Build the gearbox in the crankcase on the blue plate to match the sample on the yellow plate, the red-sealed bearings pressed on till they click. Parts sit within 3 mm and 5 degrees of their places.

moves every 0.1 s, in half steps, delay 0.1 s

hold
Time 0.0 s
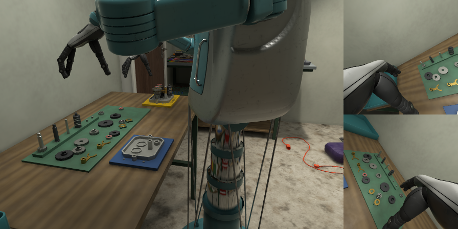C521 R459555529500600500401500488096t515488623i524605624m506606625e537532573 L438531425500600500599500512096t515512623i521394624m504394625e484498359

hold
Ri501500500
Ri502500500m501500500
Rm502500500
Rm502500500
hold
Ri501500500
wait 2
R500506500 L500506500e500532508
R500518500e500518500 L500518500e502584522
R500528500e500528498 L500528500e506618534
R500526500e500528498 L498526500e508614542
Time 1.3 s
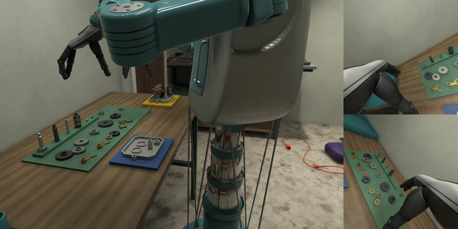C521 R459558529500600500401500488096t515488623i524605624m506606625e537536573 L438534425500600500599500512096t515512623i521394624m504394625e485512363

L500514500e510588542
R500502500 Le508546528
hold
hold
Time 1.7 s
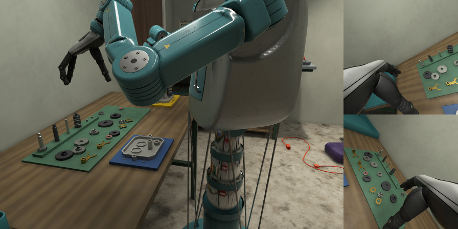C521 R459560529500600500401500488096t515488623i524605624m506606625e537537573 L438536425500600500599500512096t515512623i521394624m504394625e486523369

hold
hold
B499500502
B497499508
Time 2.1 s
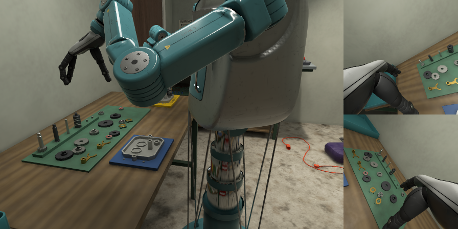C521 R459560529500600500401500488096t515488623i524605624m506606625e537537573 L438536425500600500599500512096t515512623i521394624m504394625e486523368

B495498518
B492497528
B488496536
B485496544
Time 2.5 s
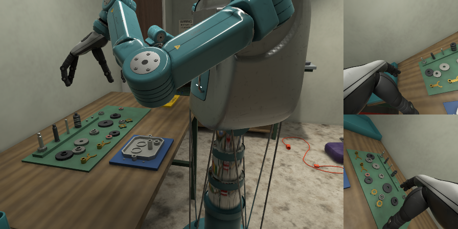C521 R456560524500600500402500482096t515488623i524605624m506606625e531537573 L442536419500600500598500518096t515512623i521394624m504394625e497523365

B483495552
B481493559
B480492565
B478492570
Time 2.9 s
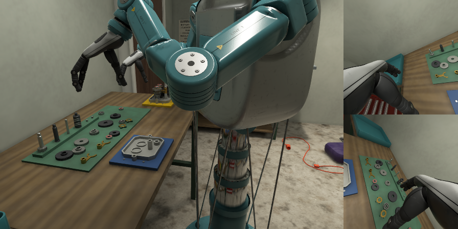C521 R454560511500600500406500466096t515488623i524605624m506606625e518537572 L457536405500600500594500534096t515512623i521394624m504394625e521523361

B477492575
B476491578
B475491580
B474491580
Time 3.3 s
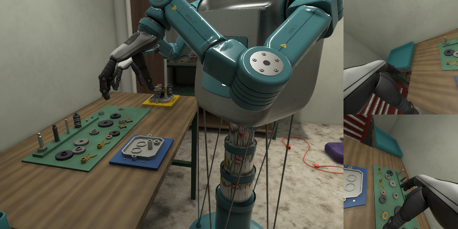C521 R453560492500600500416500445096t515488623i524605624m506606625e502537566 L481536390500600500584500555096t515512623i521394624m504394625e554523362

B475491580
B475491579
B476491577
B477491574
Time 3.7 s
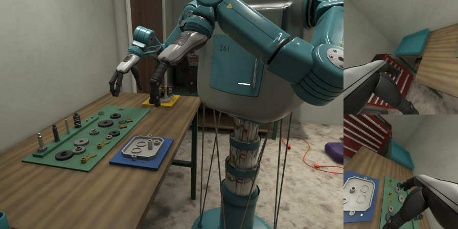C521 R457560473500600500432500427096t515488623i524605624m506606625e487537557 L509536381500600500568500574096t515512623i521394624m504394625e586523371

B479492569
B480493563
B482494556
B484495550
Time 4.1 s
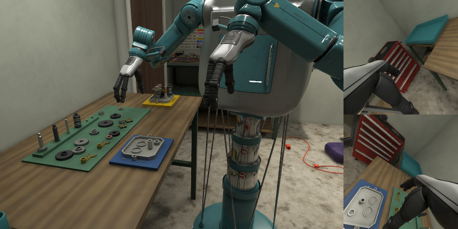C521 R464560459500600500449500414096t515488623i524605624m506606625e476537547 L534536378500600500551500586096t515512623i521394624m504394625e610523384

B487496542
B490496533
B492497524
B495499515
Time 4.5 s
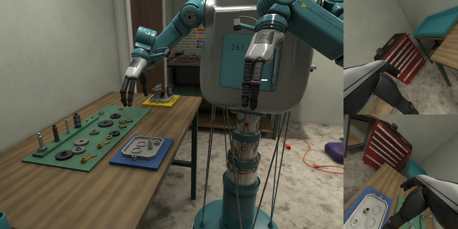C521 R470560451500600500459500409096t515488623i524605624m506606625e472537540 L548536379500600500541500591096t515512623i521394624m504394625e622523392

B498500506
hold
hold
hold
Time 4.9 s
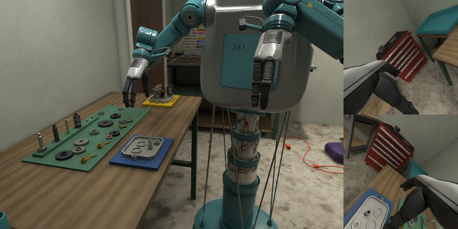C521 R471560449500600500461500408096t515488623i524605624m506606625e472537540 L550536379500600500539500592096t515512623i521394624m504394625e623523393

hold
hold
hold
hold
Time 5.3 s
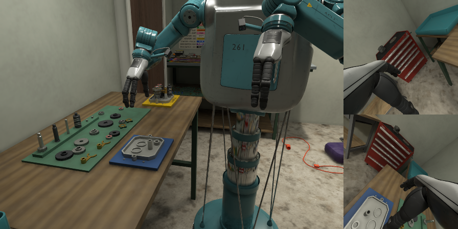C521 R470560450500600500461500408096t515488623i524605624m506606625e472537540 L550536379500600500539500592096t515512623i521394624m504394625e623523393

R496498500500502500500
R476492498496510504500e508508498
R440480498490526510500e518522494
R402466508484546514500e532538490
R368458532480566516500e544550484
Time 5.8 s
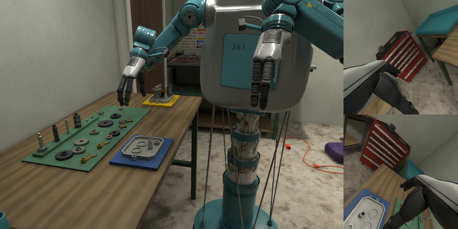C521 R462557449495600496450494414096t515488623i524605624m506606625e475542539 L550536380500600500539500592096t515512623i521394624m504394625e623523393

R346460566480584516500e558558476
R344474612482600510500e568562468
R364498656484610502500e576562462
R399530688490614494500e580558458
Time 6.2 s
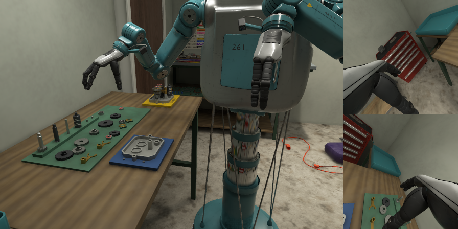C521 R431550466483598489410480461096t515488623i524605624m506606625e488554532 L550536380500600500539500592096t515512623i521394624m504394625e623523393

R447558700496612484500e580550454
R493576690500604478500e576540452
R528582664504588476500e568530456
R544572626506568476500e556520464
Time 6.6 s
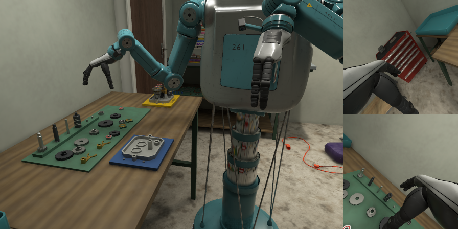C521 R423563505490599496406492534096t515488623i524605624m506606625e504562523 L550536380500600500539500592096t515512623i521394624m504394625e623523393

R542552582504546482500e538512476
R526528542504526490500e520506488
R510510514
hold
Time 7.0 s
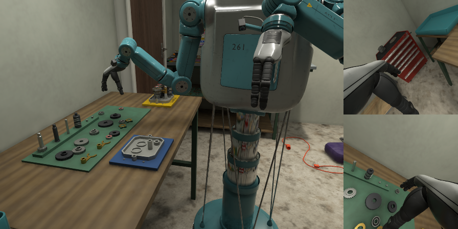C521 R430572520500600500419500559096t515488623i524605624m506606625e509564520 L550536380500600500539500592096t515512623i521394624m504394625e623523393

hold
R506520500t500504501i500492501m500495500
R512542500t500510501i500486501m500489500
R518564500t500511501i500486500m500488500
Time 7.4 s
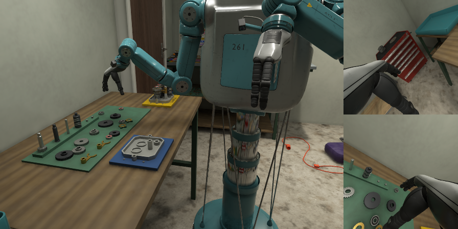C521 R431575520500600500420500559096t515491624i524600625m506603625e512564520 L550536380500600500539500592096t515512623i521394624m504394625e623523393

R522574502t500513500i500489500m500488500
R524580502500500502500t500512500i500488500m500488500e562502512
R522576500t500512500i500487500m500488500e552496532
R518564500t500512500i500490500m500488500e536490542
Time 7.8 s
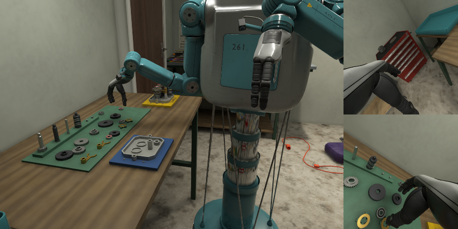C521 R435590520500600500420499559063t515507624i524583625m506587625e524565523 L550536379500600500539500592096t515512623i521394624m504394625e623523393

R514548502t500510500m500493500e522490538
R508526502t500503500m500495500e510494524
Rt500503500m500496500
Ri500498500m500498500
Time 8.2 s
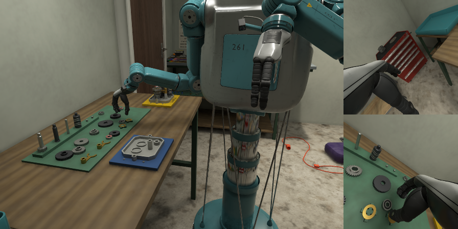C521 R438598520499600500420499559045t515516625i524575625m506577625e527563528 L550536380500600500539500592096t515512623i521394624m504394625e623523393

R500500500502500500500t501512498i499493499m500494498
R500500500t500502500i500499500m500498500
Rt500498500i500502500m500501500
hold
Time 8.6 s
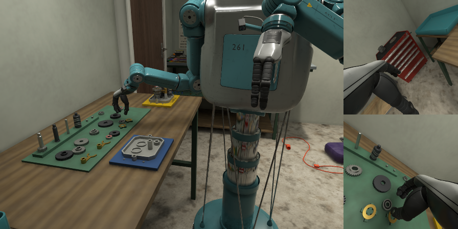C521 R438598520499600501420498559035t516522624i524572625m506573625e527563528 L550536380500600500539500592096t515512623i521394624m504394625e623523393

R498514496e498496510
R494540492e492492526
R492556492e488490534
R494554494498498500500e488490534
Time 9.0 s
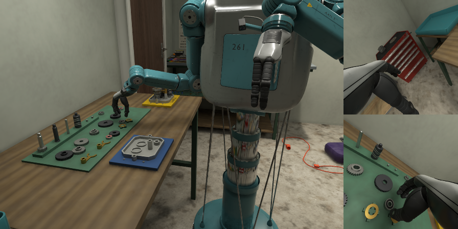C521 R437603519499600502420498559041t515518624i524574625m506575625e525562532 L550536380500600500539500592096t515512623i521394624m504394625e623523393

R498538496e492492524
R500518500e498496512
Re500500504
hold
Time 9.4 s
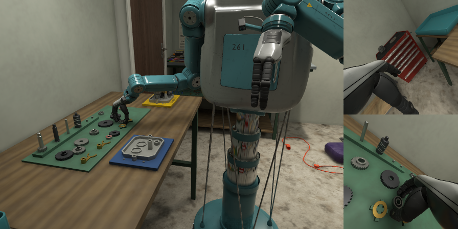C521 R436609519499600500419499559041t515518624i524574625m506575625e524561535 L550536380500600500539500592096t515512623i521394624m504394625e623523393

Rt499500500
Rt500503500i500498500m500498500
R500500500t500505500i500495500m500496500e498496506
R500498500m500496500e496494512
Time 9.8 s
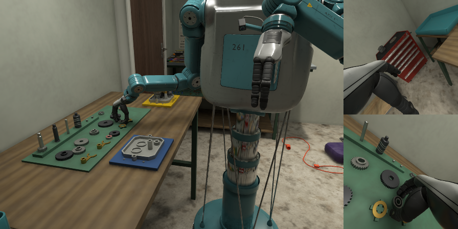C521 R436609518499600500419499559038t515520624i524572625m506573625e524561535 L550536379500600500539500592096t515512623i521394624m504394625e623523393

Rt500504500i500495500m500496500e496496510
Rt500503500i500496500m500496500
Rt500503500i500496500m500496500
Rt500503500i500495500m500496500
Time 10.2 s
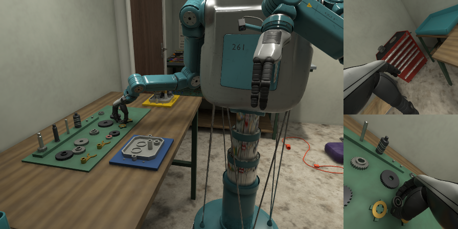C521 R436609519499600501419499559028t516524624i524567625m506568625e523560537 L550536380500600500539500592096t515512623i521394624m504394625e623523393

Rt499501500i501500500m500496500
Rt499500500i500499500m500501500
Rt500504499i499498499m500500499
R500496500t501509498i499495499m500497499
R500478500t501507499i499496499m500497499e492494518
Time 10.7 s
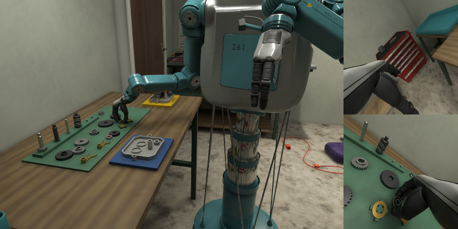C521 R436609519499600501419499559027t515525624i524566625m506567625e523560537 L550536380500600500539500592096t515512623i521394624m504394625e623523393

R500462494e482486532
R506460468500494502500m500497499e472482536
R512470436500484500500t501507498i500496499e462482532
R518484410500476500500t501508498i500495499e460490514
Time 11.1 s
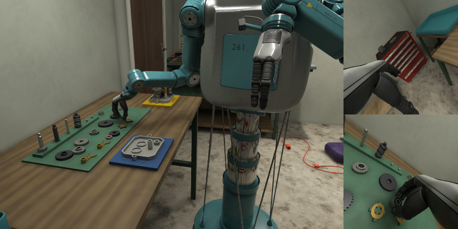C521 R437603514498600500417498556026t515525624i524566625m506567625e518557543 L550536380500600500539500592096t515512623i521394624m504394625e623523393

R522492394500472500500t501509498m500496499e466504488
R524496386500472500500e474514466
R522496386500470498500e476516456
R522496386500470498500e474516452
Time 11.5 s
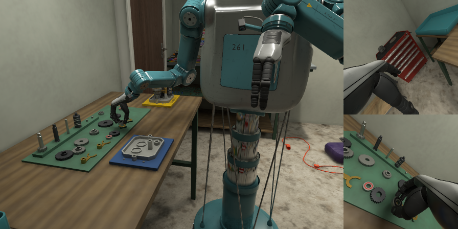C521 R442601492498600501408498539025t515526624i524565625m506566625e512559538 L550536380500600500539500592096t515512623i521394624m504394625e623523393

R522498386498470500500e476516450
R524498386498470500500e478514446
R528496390500470500500e480512444
R542498398500472500500e490510450
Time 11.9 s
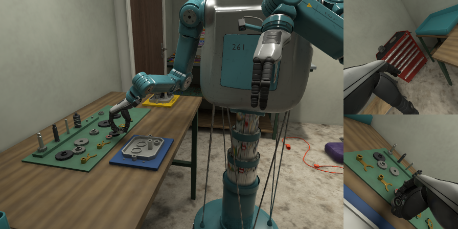C521 R447600469498600501402498518025t515526624i524565625m506566625e507562527 L550536380500600500539500592096t515512623i521394624m504394625e623523393

R556500408498472498500e502510458
R570500424498474498500e514508472
R572504440498476500500e508506486
R556516462500484500500e506502496
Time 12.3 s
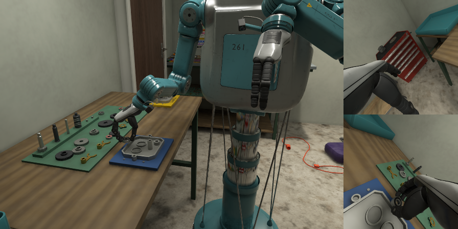C521 R459600451499600500400499499025t515526624i524565625m506566625e508564520 L550536379500600500539500592096t515512623i521394624m504394625e623523393

R534526480500492500500e508502500
R516520492
hold
hold
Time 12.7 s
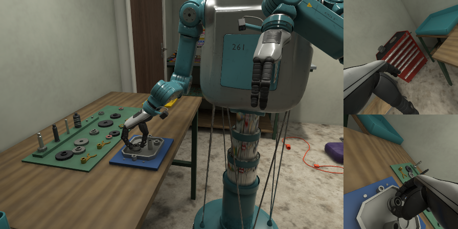C521 R465604447498600500400498494025t515526624i524565625m506566625e509564520 L550536380500600500539500592096t515512623i521394624m504394625e623523393

hold
R500502500
R500504500
R500508500
R500508500
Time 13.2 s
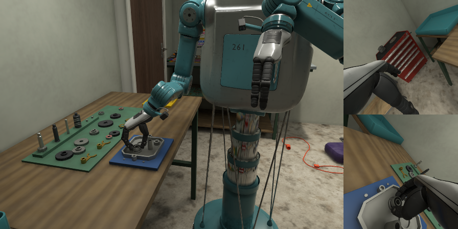C521 R465605447498600500400498494025t515526624i524565625m506566625e509564520 L550536380500600500539500592096t515512623i521394624m504394625e623523393

R500506500
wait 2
R500502500t500504499i499497499m500498499
R500502500500498500500t499500500i500499500m500500501
Rt500499500i500501500m500501500
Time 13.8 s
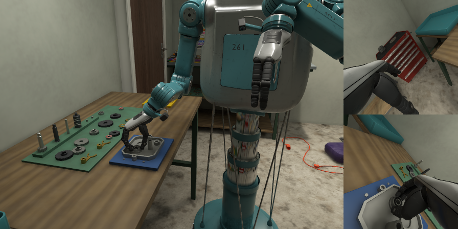C521 R465606447498600500400498493026t515525624i524566626m506567625e509564520 L550536380500600500539500592096t515512623i521394624m504394625e623523393

R500498500t500499500i500502500m500502500
R492484502t500498500i500503500m500503500
R476468508500498500500t500497500i500503500m500503500
R446470524i500505500m500503500
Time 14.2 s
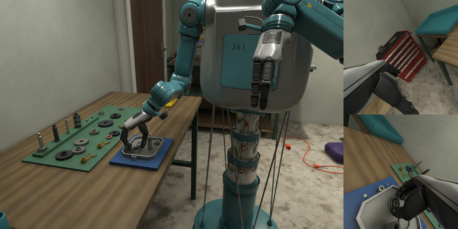C521 R463602447498600500400498492031t515523624i524569626m506570625e508564520 L550536379500600500539500592096t515512623i521394624m504394625e623523393

R422484544t500499500
R422494568i500502500m500502500e462476558
R434496588500498500500
R444496598
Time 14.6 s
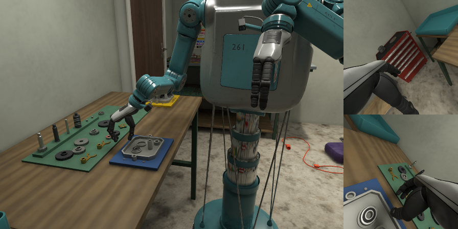C521 R448600460499600500400499491036t515522624i524573626m506572625e501559531 L550536379500600500539500592096t515512623i521394624m504394625e623523393

R446496602500498500500
R448498602
R448498602500498500500
R450498602
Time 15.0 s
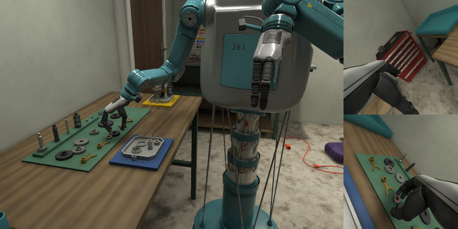C521 R437600481499600500401499490036t515522624i524573626m506572625e500551548 L550536380500600500539500592096t515512623i521394624m504394625e623523393

R450496602
R450498602500500500500e498450560
R448498602500498500500
R448496602
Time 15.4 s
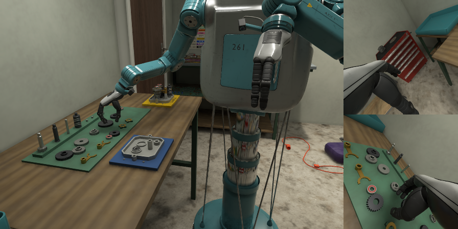C521 R427599503499600499401499489036t515522624i524573626m506572625e500541560 L550536380500600500539500592096t515512623i521394624m504394625e623523393

R450496602
R450498602
R448498602500498502500
R448496602e492468518
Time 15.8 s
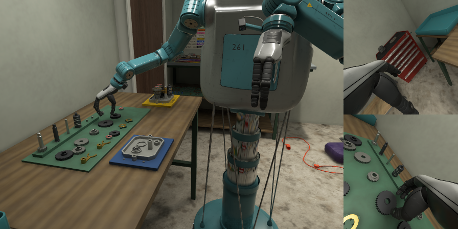C521 R416599524499600499401499488036t515522624i524573626m506572625e498531568 L550536380500600500539500592096t515512623i521394624m504394625e623523393

R450496602e496488506
R452498598500500500500e492498498
R454500592e484496496
R462500576500498500500e478490498
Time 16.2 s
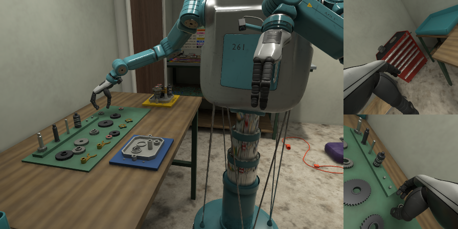C521 R406598544499600499401499487036t515522624i524573626m506572625e496528568 L550536380500600500539500592096t515512623i521394624m504394625e623523393

R472500556e484496496
R484500530
hold
hold
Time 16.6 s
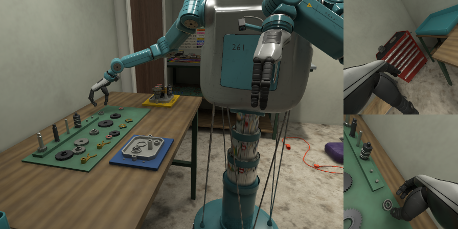C521 R402598552499600499401499486036t515522624i524573626m506572625e493528568 L550536380500600500539500592096t515512623i521394624m504394625e623523393

hold
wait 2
R502502500
hold
hold
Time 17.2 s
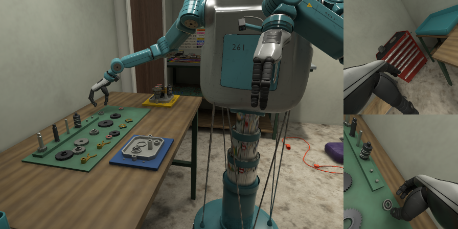C521 R402598552499600499401499486036t515522624i524573626m506572625e494528568 L550536380500600500539500592096t515512623i521394624m504394625e623523393

hold
R500526494502500500500t500497500i499502499m500503500
R502550488
R500554490i500502500m500502500
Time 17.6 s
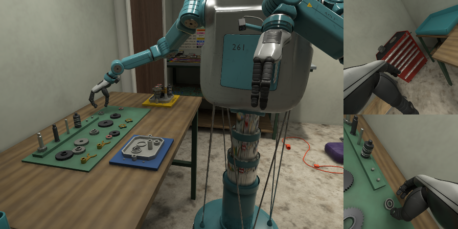C521 R402602551499600500401499486038t515520624i524573625m506574625e493529567 L550536380500600500539500592096t515512623i521394624m504394625e623523393

R500544496
R500524500500500502500
R500508500
hold
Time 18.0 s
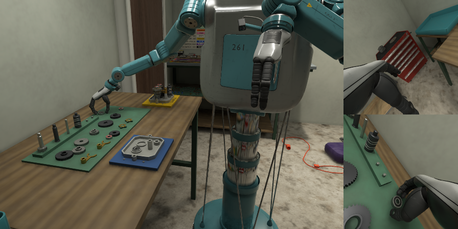C521 R402609550498600500401498486041t515519624i524575625m506575625e492533563 L550536380500600500539500592096t515512623i521394624m504394625e623523393

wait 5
Rt500505500i500495500m500495500
hold
Ri500495500m500495500
Rt500504500i500495500m500495500
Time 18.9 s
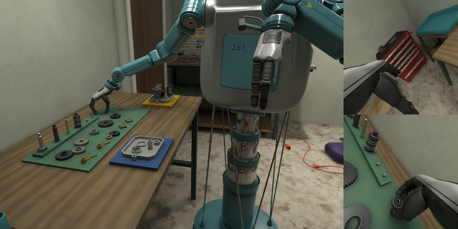C521 R402609550498600500401498486033t515523624i524571625m506571625e492533563 L550536380500600500539500592096t515512623i521394624m504394625e623523393

Ri500495500m500496500
Rt500503500i500495500m500495500
Rt500501500i499499500m500499500
Rt500505499i499498499m500499499
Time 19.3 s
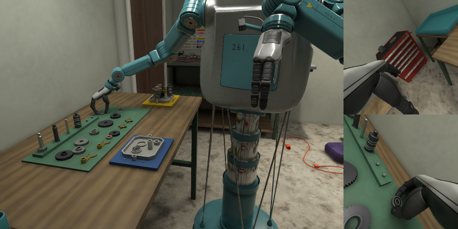C521 R402609550498600500401498486027t515525624i524567625m506567625e492533563 L550536380500600500539500592096t515512623i521394624m504394625e623523393

R500500500t501509498i499496499m500498499
Rt501510498m500497499
R500488500t501510498i499494499m500496499
R500470500
R508460486m500495498
R524466460
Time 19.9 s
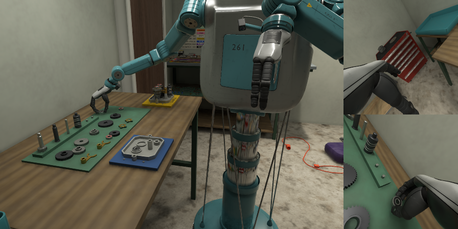C521 R402605550498600500401498486026t515526624i524567626m506566625e494532565 L550536380500600500539500592096t515512623i521394624m504394625e623523393

R538478434
R550488416
R556494404
R558498400
